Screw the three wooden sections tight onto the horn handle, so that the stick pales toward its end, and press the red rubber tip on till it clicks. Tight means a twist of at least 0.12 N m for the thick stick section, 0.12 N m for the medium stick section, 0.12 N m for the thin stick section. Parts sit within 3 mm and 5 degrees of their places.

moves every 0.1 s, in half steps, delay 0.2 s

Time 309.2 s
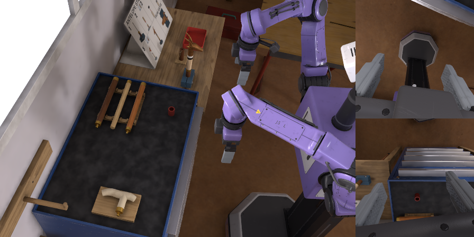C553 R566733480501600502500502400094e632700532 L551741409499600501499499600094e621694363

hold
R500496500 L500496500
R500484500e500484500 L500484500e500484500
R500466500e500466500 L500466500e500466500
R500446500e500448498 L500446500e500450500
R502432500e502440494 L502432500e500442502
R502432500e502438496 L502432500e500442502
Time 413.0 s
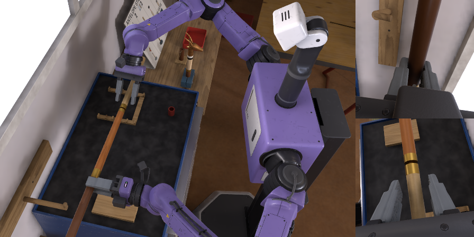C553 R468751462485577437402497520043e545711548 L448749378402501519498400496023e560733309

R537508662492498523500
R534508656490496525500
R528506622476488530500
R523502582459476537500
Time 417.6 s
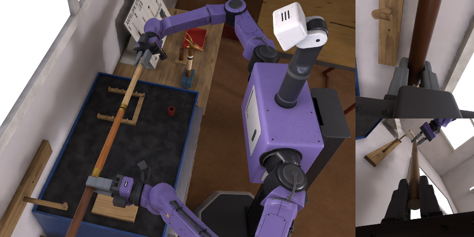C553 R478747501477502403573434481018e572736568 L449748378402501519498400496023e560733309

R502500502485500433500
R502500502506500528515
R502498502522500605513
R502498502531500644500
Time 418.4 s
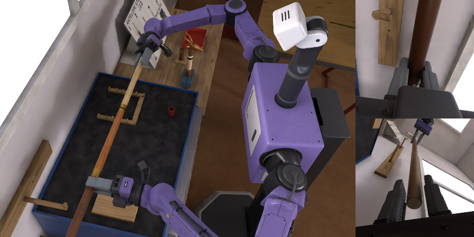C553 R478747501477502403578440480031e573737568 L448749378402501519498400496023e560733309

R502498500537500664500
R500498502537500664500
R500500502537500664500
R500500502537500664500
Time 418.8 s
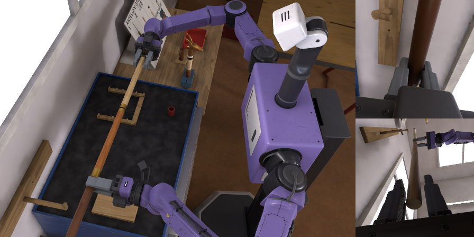C553 R481748501475501403591535477031e573738568 L448748378402501519498400496023e560733309

R502500500537500664500
R502498500537500664500
R502500500537500664500
R502500500537500664500
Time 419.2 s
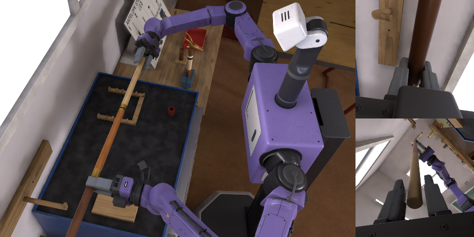C553 R481750501475499403540591489031e573738568 L448748378402501519498400496023e560733309

R502500500535498666500
R502500500537498664500
R502498500537498664500
R502498500537500664500e504510498
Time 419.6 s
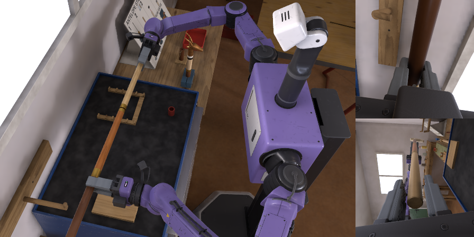C553 R480752501477498403456589509031e573739568 L448748378402501519498400496023e560733309

R502500500535500664500
R502500500535500664500
R500500502535500664500
R500500502534500656478
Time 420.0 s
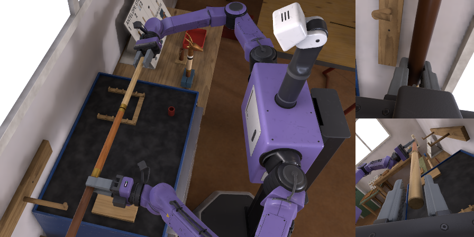C553 R478752501479499402403510521031e573740568 L449748378402501519498400496023e560733309

R500500500525500616500
R502500500515500569500
hold
R502498500500500502500
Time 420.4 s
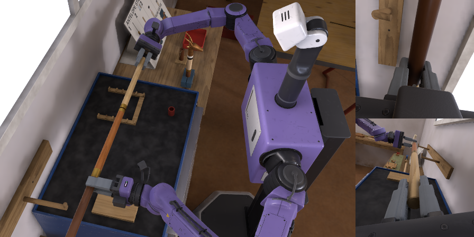C553 R477751502479500402418446517018e573741568 L448748378402501519498400496023e560733309

R500498500490500455500
R500500500479500405500
R500500500469500366500
R502500500466500346500
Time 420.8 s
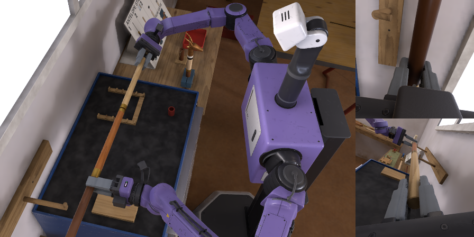C553 R477751502480500402412456518018e573741568 L448748378402501519498400496023e560733309

R502498500465500340500
R502498500463500338500
R502498500463500336500
R502498500463500336500
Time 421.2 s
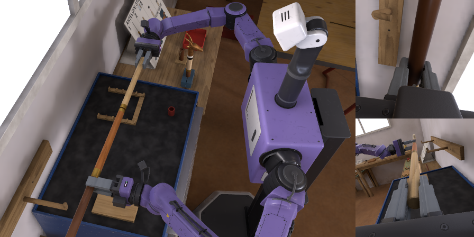C553 R479752501478498402409538519018e573740568 L448748378402501519498400496023e560733309

R502498500463500336500
R500500500463500336500
R500500500463500336500e500500498
R500500500463500336500
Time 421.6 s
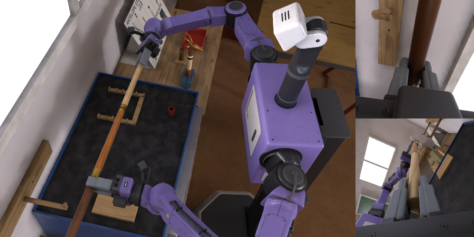C553 R481752501477498403472596505018e573738568 L448748378402501519498400496023e560733309

R500498500463500336500
R502498500463500336500
R502498500463500336500
R502498500463502336500
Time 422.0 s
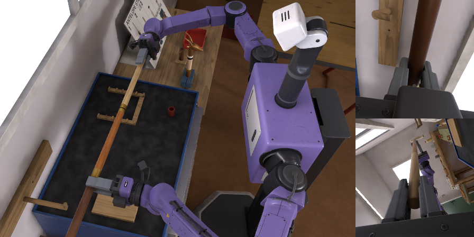C553 R481750501476500403546588488018e573738568 L448749378402501519498400496023e560733309

R502498498463502336500
R502500500463502336500
R502500500463500336500
R500500500463500336500
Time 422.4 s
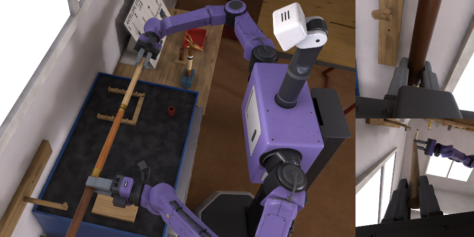C553 R480748501476502403595518476018e573737568 L448748378402501519498400496023e560733309

R500500500463500336500e500502500 Le500500498
R500500498463502336500
R502498498463502336500
R502498500466502344500
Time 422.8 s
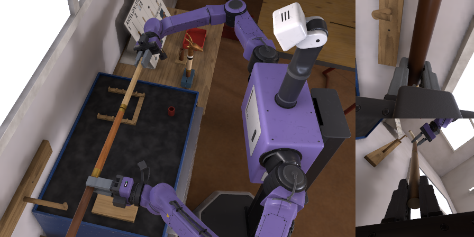C553 R478747501478503403566427483018e572737568 L448749378402501519498400496023e560733309

R502498500475502386500
R500500500485500433500
hold
hold
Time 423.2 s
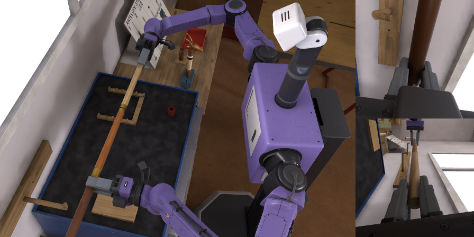C553 R477748501479502402504400497018e573736568 L448748378402501519498400496023e560733309

hold
hold
R502498500510502547515
R502498500522500597513
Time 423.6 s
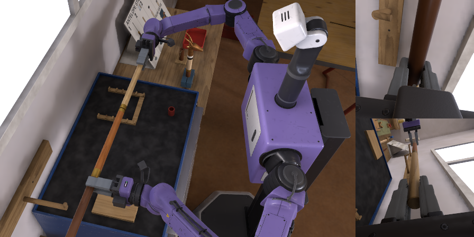C553 R477749501479502402500400498018e572736568 L448749378402501519498400496023e560733309

R502498500531500638500
R500500500534500656500
R500500500535500660500
R500498500535500664500
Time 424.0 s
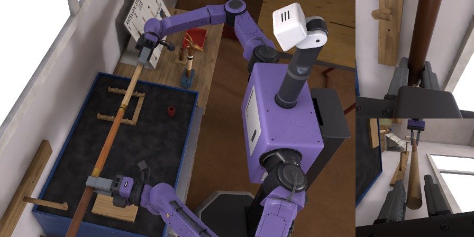C553 R477748501478502402546412488031e572737568 L448748378402501519498400496023e560733309

R502498500537500664500
R502500502537500664500
R502498502537500664500
R502500502537500664500
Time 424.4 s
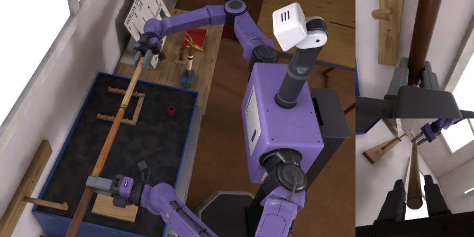C553 R479747501476502403595481476031e573737568 L448749378402501519498400496023e560733309

R502500500535500664500
R502500500535500664500e502512500 Le500500498
R502500500535500664500
R502500500537500664500
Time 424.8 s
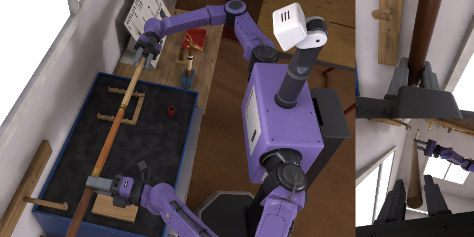C553 R481749500476500403574564481031e573738568 L448748378402501519498400496023e560733309

R502498502537500664500
R502498500537500664500
R500498502535500664500
R500500500535500664500
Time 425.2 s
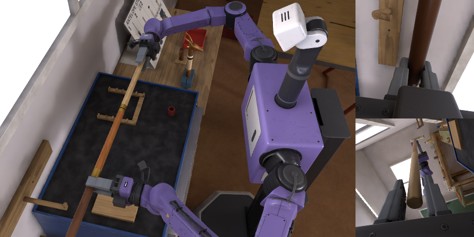C553 R481751500477499403487599502031e573739568 L448749378402501519498400496023e560733309

R500500502535500664500
R500500500537500664500
R502500500537500664500
R502498500537500664500
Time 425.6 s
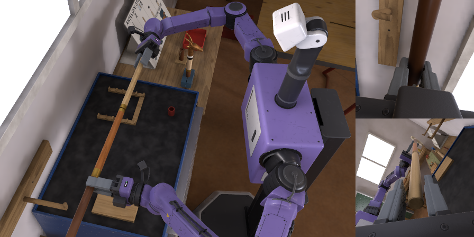C553 R479752501478498402416552518031e573740568 L448749378402501519498400496023e560733309

R502498502537500664500
R502500502534500656478
R500500502525500616500
Re500510498
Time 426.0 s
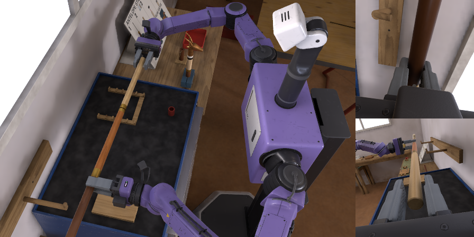C553 R477751501479500402408467520018e573740568 L448748378402501519498400496023e560733309

R500500500506500530500
R502500500500500502500
R502500500490500455500
R502498500479500405500
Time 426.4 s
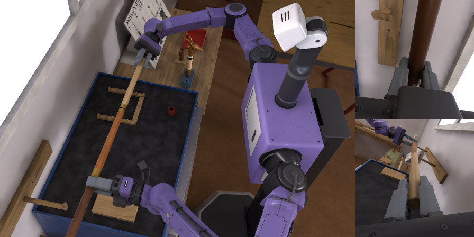C553 R476751502479500402422440516018e573741568 L448749378402501519498400496023e560733309

R502498500469500366500
R502500500466500346500
R502500500463500340500
R502500500463500338500
